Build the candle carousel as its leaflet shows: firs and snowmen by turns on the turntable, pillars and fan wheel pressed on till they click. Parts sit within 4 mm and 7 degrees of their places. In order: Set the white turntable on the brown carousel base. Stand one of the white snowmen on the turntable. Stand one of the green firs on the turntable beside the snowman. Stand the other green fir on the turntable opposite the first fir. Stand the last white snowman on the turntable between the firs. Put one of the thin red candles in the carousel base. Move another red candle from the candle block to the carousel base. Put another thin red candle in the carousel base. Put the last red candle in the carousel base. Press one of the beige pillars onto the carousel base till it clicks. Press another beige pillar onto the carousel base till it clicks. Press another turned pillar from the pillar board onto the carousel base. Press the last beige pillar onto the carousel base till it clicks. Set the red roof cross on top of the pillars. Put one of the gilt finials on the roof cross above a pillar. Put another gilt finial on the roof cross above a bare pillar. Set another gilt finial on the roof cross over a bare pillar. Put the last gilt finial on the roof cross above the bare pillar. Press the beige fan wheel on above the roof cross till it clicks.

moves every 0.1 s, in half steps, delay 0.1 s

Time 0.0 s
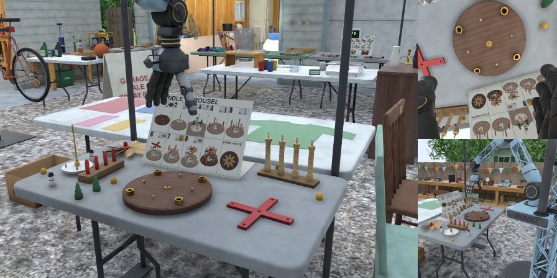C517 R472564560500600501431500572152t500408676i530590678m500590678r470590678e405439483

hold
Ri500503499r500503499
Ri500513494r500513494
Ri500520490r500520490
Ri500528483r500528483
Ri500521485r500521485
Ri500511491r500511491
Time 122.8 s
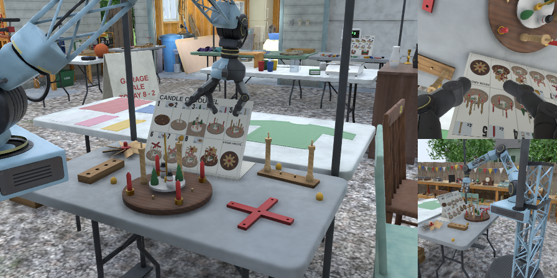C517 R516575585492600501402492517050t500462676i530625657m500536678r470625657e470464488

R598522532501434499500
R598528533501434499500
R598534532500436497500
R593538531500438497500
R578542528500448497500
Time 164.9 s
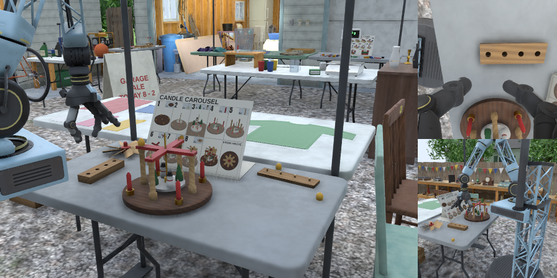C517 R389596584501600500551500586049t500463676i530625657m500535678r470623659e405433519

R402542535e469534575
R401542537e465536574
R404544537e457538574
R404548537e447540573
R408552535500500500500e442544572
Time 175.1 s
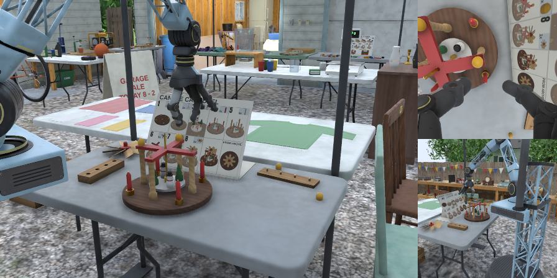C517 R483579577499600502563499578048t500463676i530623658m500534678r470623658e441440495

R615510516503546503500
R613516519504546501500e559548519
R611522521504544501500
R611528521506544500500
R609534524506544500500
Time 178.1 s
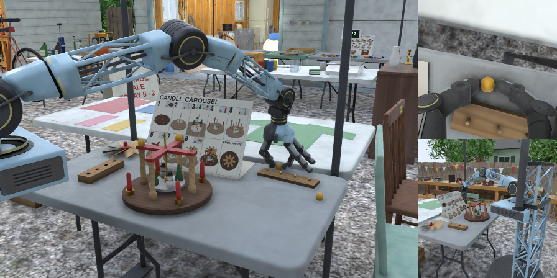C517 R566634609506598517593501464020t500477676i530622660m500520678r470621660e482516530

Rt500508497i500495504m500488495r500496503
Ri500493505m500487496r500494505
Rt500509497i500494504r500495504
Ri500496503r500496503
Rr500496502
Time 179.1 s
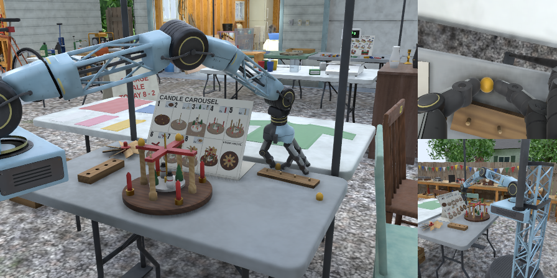C517 R566634609506598517593501464018t500477675i530604673m500518677r470607671e482517530

R500448500r500497502
R499430499t500505499m500492498r500497502
R497412497t500503500m500496499r500499500e491446486
R496396496i500507495r500502498e486436482
R488390489i500508495m500495498e482426481
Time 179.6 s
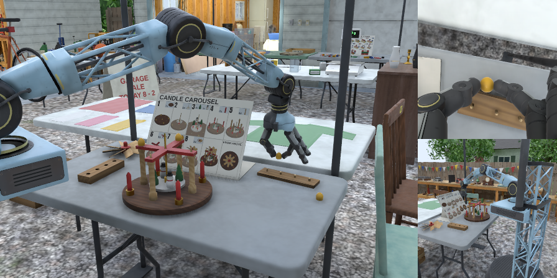C517 R566620608506598517593500464018t500477675i530603673m500519678r470602674e480507528

R478392485499502501500t500505498i500507496m500493497r500498500e475418477
R463402472t500506498i500504497m500492497r500495503
R450412460499502501500t500507498m500490497r500493503
R434430448499504501500t500508497i500498501m500489496r500494503
R424446441499504501500i500495503m500488495
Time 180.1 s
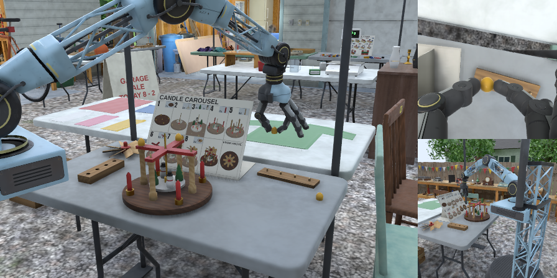C517 R557592601507598517593500462018t500478675i530608670m500519677r470598675e470477518

R417462437499504501500t500508497i500494503
R415472433499506501500t500509497m500487495
R412482430500506503500i500496502e447420449
R412488430500506503500i500495502e447428449
R412492430499504501500e444436454
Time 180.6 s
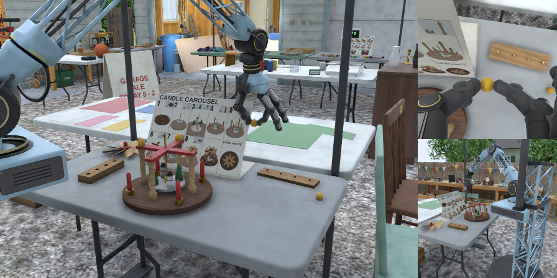C517 R535584584508598517591500458017t500478675i530601674m500519677r470595676e455454505

R411494432499504501500i500496502
R411496432499506501500i500497501
R412498430
R411502432499504504500
R411504432499506504500t500507498m500489497r500499500
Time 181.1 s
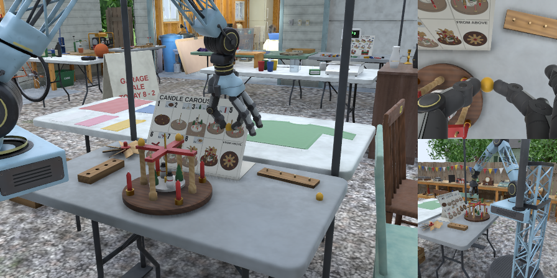C517 R511583566509598516589500454017t500478675i530595676m500519677r470595676e439439495

R412506430499506501500i500499500m500491497
R415506433499506501500t500506499m500492498
R424508441499504501500t500504499i500502499m500495498r500502499e455472469
R437510453499504501500i500505498m500494498r500505498
R457514466i500505498r500505498
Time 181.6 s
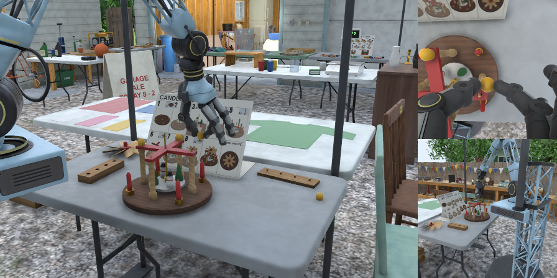C517 R490585549509598516586500449018t500478676i530595676m500520678r470595676e425430488

R475516483i500505498m500494498r500505498
R491512492r500504498
Ri500503499
Ri500502499
hold
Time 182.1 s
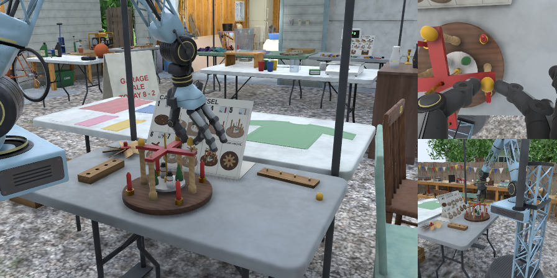C517 R485587546509598515586500449018t500478676i530602673m500520678r470601673e424430487

hold
R501504499
R500510497
R500512497501500499500
R501508499
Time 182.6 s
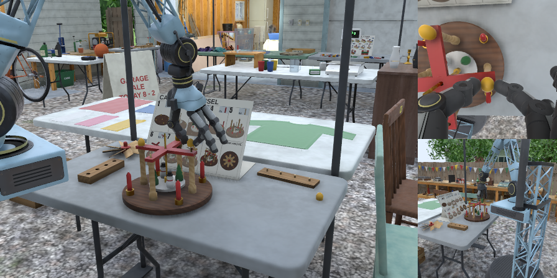C517 R485589545509598515586500449018t500478676i530602673m500520678r470602673e425430488

R501506499
R500506500
R500508500
R500508500
R500510500
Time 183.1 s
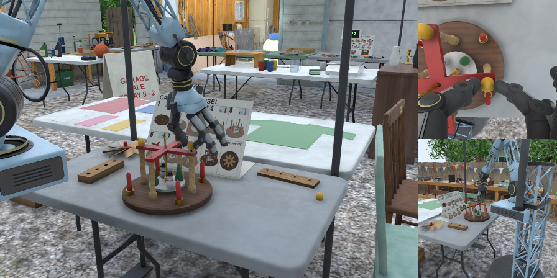C517 R485591545509598516586500449018t500478676i530602673m500520678r470602673e426431488

R500512500
R500512500
R500510500
R500506500
Rm500493498
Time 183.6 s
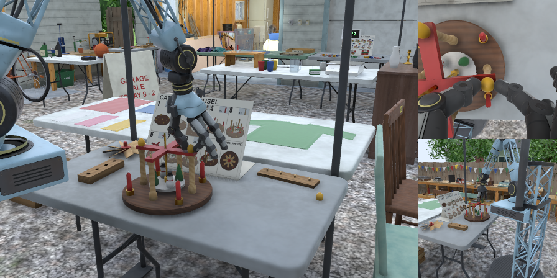C517 R485593545509598516586500449018t500478675i530602673m500520678r470602673e428432489

Rt500505498i500498501m500491497r500498501
Ri500496502m500490497r500496502
Rm500492498r500497502
R500502500t500501500i500501500m500497499r500501500
R500500500t500499500i500503499m500501500r500503499
R500500500500500500500
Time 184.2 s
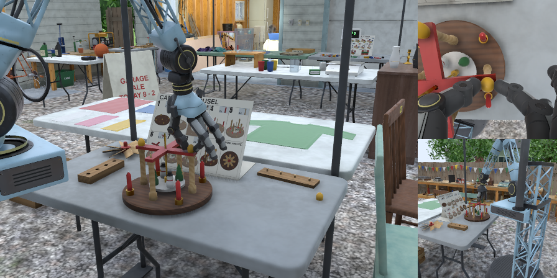C517 R485593545509598516586500449018t500478675i530599674m500520678r470599674e428432489

R500500500t500499500i500501499m500501500r500501499
Rt500498500m500501500
Rt500496500m500503500
R500498500t500492501i500508496m500507500r500508495
Rt500487501i500514491m500510500r500515491
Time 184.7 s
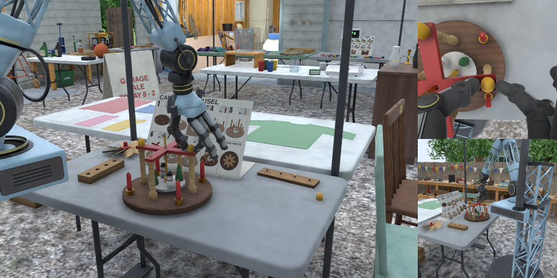C517 R485593545509598516586500449027t500474675i530604672m500524678r470603672e428432489

R500498500t500487500i500516489m500510500r500517489
R500496500t500492500i500513490m500507500r500513490
R500486500i500509493r500508493
R500472500i500506495r500505495
R504454498r500504497
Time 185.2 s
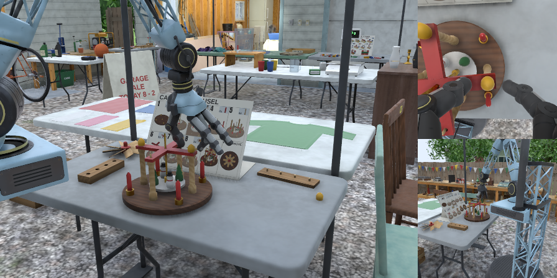C517 R485590545509598516586500449048t500463676i530623659m500535678r470622659e426431488

R514442499
R550452499499500501500
R585476499494500503500
R609504499493500505500
R609518499494500503500
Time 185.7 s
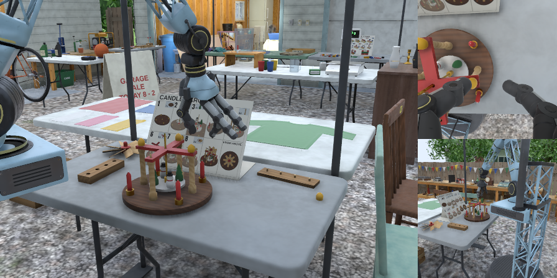C517 R498581545508599514586500449049t500463676i530624657m500535678r470625657e425430486

R606524500496500502500e585546510
R608530498496500502500
R608536498496502502500
R605538498496500502500
R603538500496500502500
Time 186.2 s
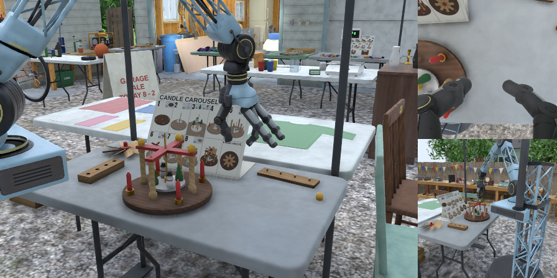C517 R526588545505599509586501448049t500463676i530624657m500535678r470625657e447443490

R602540498496500502500
R602544498496500499500
R600546500496500499500
R599548498494500500500
R599550498
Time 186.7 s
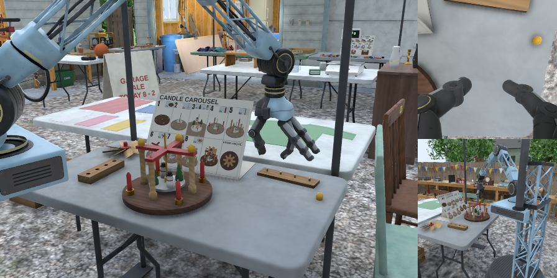C517 R553599544502600505586501449049t500463676i530624657m500535678r470625657e467462495

R596552499497502500500e564594513
R595556500497502500500e563602514
R592562500497500500500e559608516
R586562500496500499500e553610519
R571560500496500499500
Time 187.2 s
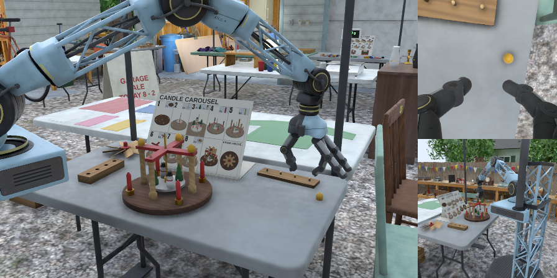C517 R580615544499600501586501448049t500463676i530624657m500535678r470625657e486494500

R554556500
R531546501
R516534501
R504516501
hold
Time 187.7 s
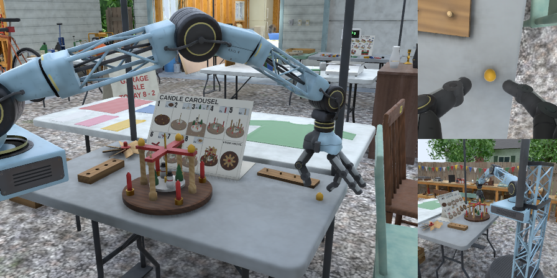C517 R588626543500600500586500448049t500463676i530624657m500535678r470625657e492509502

R500498500500500500500
R500500500
hold
Rt500502500m500498500
R501506499t500505500m500495500
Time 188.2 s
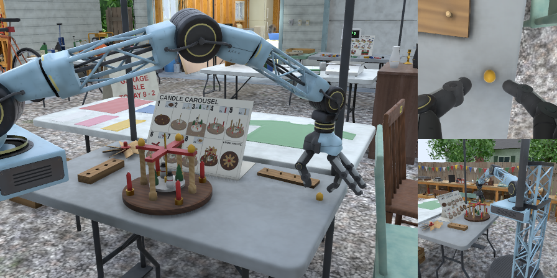C517 R588626544500600500586500448048t500463676i530624657m500535678r470625657e492509502

R504518496499500499500t500508500m500491500
R504532496t500511500m500489500
R504538498t500512500m500489500
R503534500t500511500m500495500
R500524500t500505500m500495500
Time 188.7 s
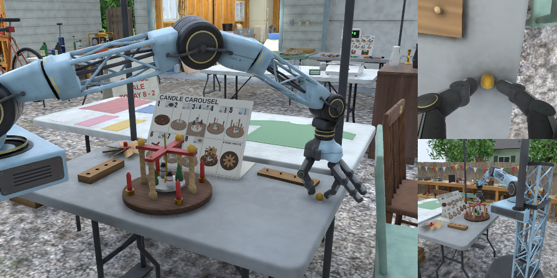C517 R589633543500600499586500448021t500477676i530624657m500521678r470625657e493514503

R497512500t500505500m500495500
Rt500502499i500499501m500493498r500499501
Rt500505498i500494505m500488496r500496504
Rt500508497i500493506m500484494r500491507
Rt500508497i500492506m500485494r500491507
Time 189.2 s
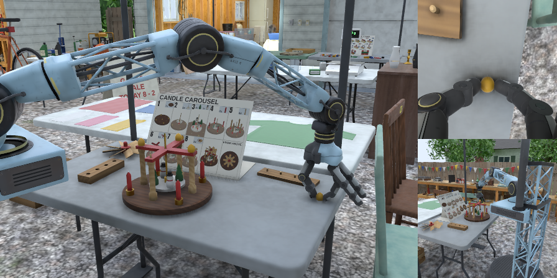C517 R589634543500600500586500448018t500478675i530620661m500520678r470620661e493515503

Rt500509497i500492506m500485494r500492506
Ri500492506r500492506
R499504499i500492505r500492505
R499494499i500492505r500492505
R493478499500502500500i500492505r500492505
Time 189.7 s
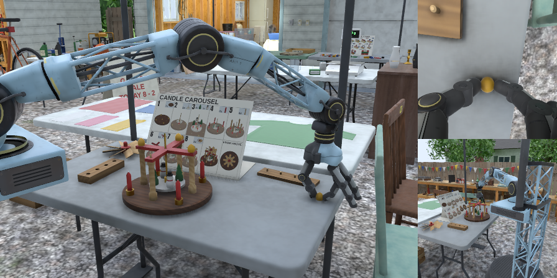C517 R589634543500600500586500448017t500479675i530609669m500519678r470608669e493515503

R477456498500508500500i500492505r500492505
R459442495500514500500i500492504
R440436494500518500500
R425434491500522500500
R415434490500526500500i500496501
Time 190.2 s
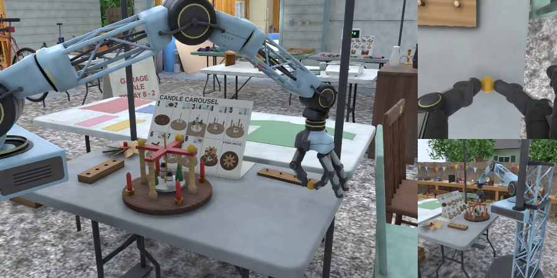C517 R579622542500600500580500439017t500479675i530598675m500519678r470600675e488499502

R407434489499530501500e442392493
R403440490499530501500
R403442490499530501500
R400444490500530503500
R400448490500530503500
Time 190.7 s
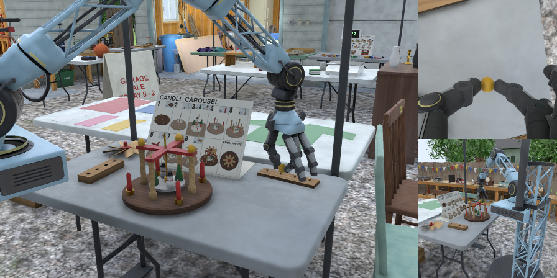C517 R552605539501600500558499419017t500479675i530594676m500519678r470599675e468465501

R399450489499530501500
R399452492499532501500
R396454492499532504500
R398456490499530504500
R396458492499530501500e422440491
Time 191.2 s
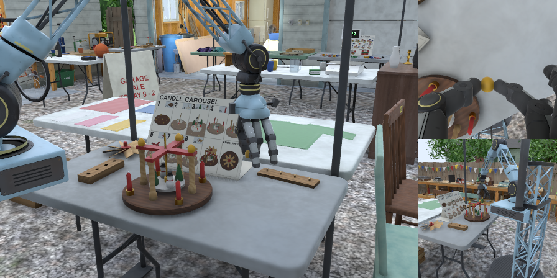C517 R525593536501600500533500406017t500479675i530594676m500519678r470599675e447446501

R395460490499530501500
R393462492499530501500
R393466492499532501500
R392470493500532503500
R392474493500530503500
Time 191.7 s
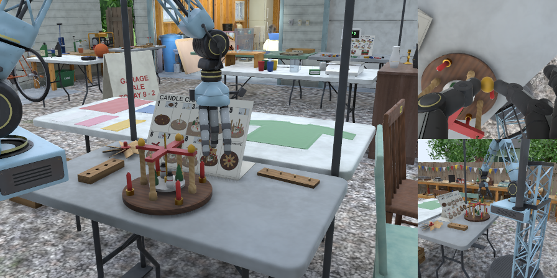C517 R500584534501600500508500400017t500479675i530594676m500519678r470599675e429434498

R392478493499528501500
R389484496499528501500
R388494498499528501500
R394506498499526501500
R407518501500520503500
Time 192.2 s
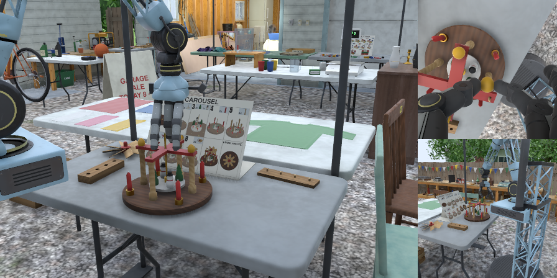C517 R471581533501600500482500402017t500479675i530594676m500519678r470599675e408425493

R424528503500514503500
R451530504500508503500
R471526506499504501500
R486516503
hold
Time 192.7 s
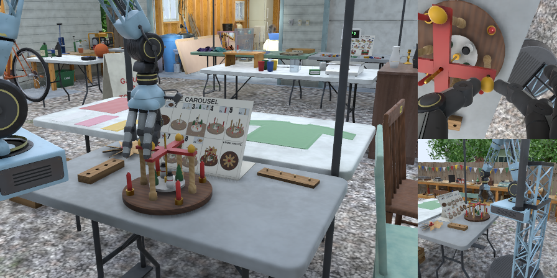C517 R456588534500600499472500404017t500479675i530594676m500519678r470599675e403424494

hold
hold
R499504499503500500500
R497508497
R499510499
R500508500
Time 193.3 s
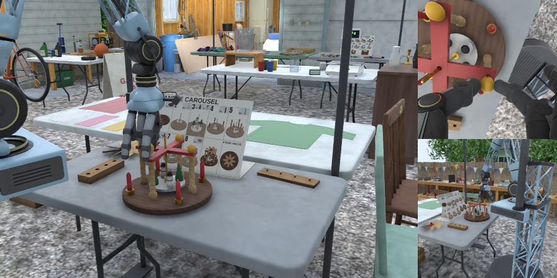C517 R455589534500600501472501404017t500479675i530594676m500519678r470599675e404424494

R500508500
R500506497
R501506499
R500508500
R500510500
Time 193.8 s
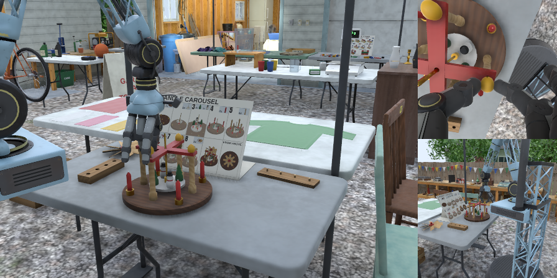C517 R455591534500600501472501404017t500479675i530594676m500519678r470599675e405425495

R500512500
R500512500
R500512500
hold
hold
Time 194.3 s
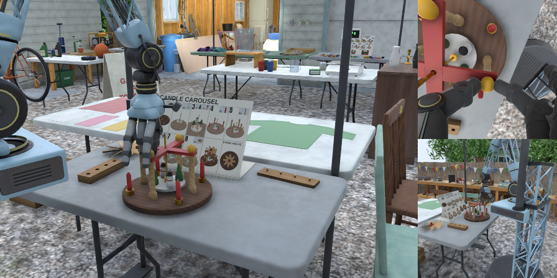C517 R456594534500600501472501404017t500479675i530594676m500519678r470599675e407426497

hold
R500500500t500504499m500492498
R500498500t500499500m500499500
Rm500501500
R500498500
Rt500499500m500501500
Ri500502499m500501500r500502499
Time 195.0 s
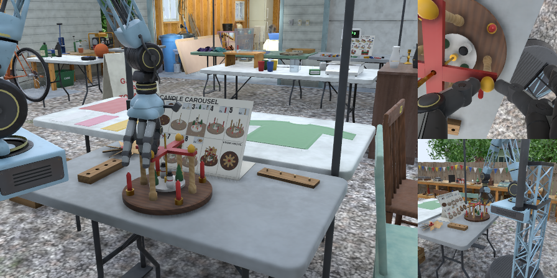C517 R456593534500600501472501404021t500477676i530594676m500521678r470599675e407426497

R500498500t500495500i500506498m500505500r500505497
Rt500491500i500517491m500508500r500514491
R500498500t500490500i500520489m500510500r500518488
R500496500i500519488
R500486500i500514490r500511491
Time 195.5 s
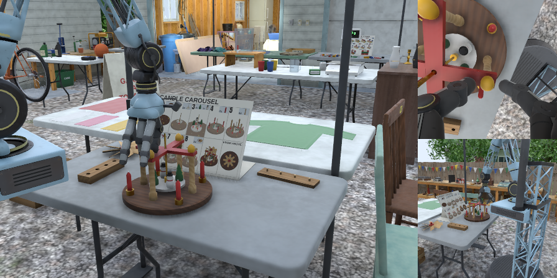C517 R456593534500600501472501404041t500467676i530615665m500531678r470617664e406426497

R499472501i500508493r500507494
R495456509500496500500i500505496r500505495
R488446522500492500500i500503497r500503497
R471454549500484500500i500505496
R455472578497476500500
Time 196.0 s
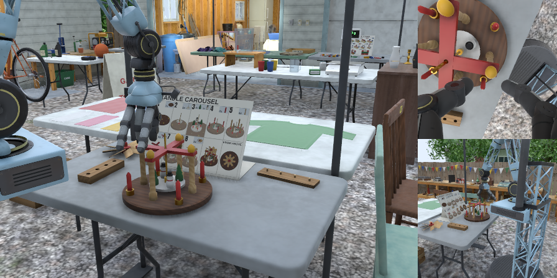C517 R454583537500600501476501403044t500466676i530621660m500533678r470624657e400423492

R449488597497472500500i500503497
R446496600499470501500e506508532
R446498600499470501500e510510536
R446502600499470501500
R445506602500470500500
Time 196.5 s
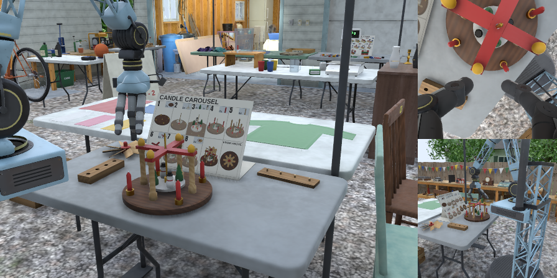C517 R440580562501600498502498400044t500466676i530625657m500533678r470624657e398424498

R446506600501470501500
R449508600500470503500
R451510601499470501500
R451514601500470500500
R449514600500470500500
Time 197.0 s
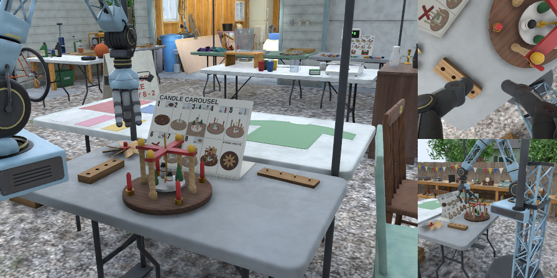C517 R426582588501600496529496404044t500466676i530625656m500533678r470624657e400429513

R452516600500470500500
R453520601500472500500e510536569
R454522601501472499500e510540569
R458524600501470499500
R458528602500470500500
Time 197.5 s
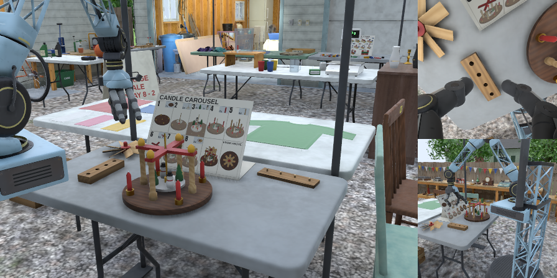C517 R414587615502600496553495415044t500466676i530625656m500533678r470624657e402439532

R461532602500470500500
R463536602501472499500
R468540598501472499500
R472546596501472499500
R480554596501474499500e506576573
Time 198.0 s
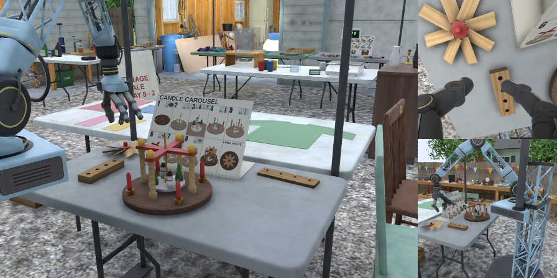C517 R403598644504600495576493435044t500466676i530625656m500533678r470624657e401458556

R490564588501476499500
R501572579503478500500
R513574560503484500500
R520566540503492500500
R524550522503496500500
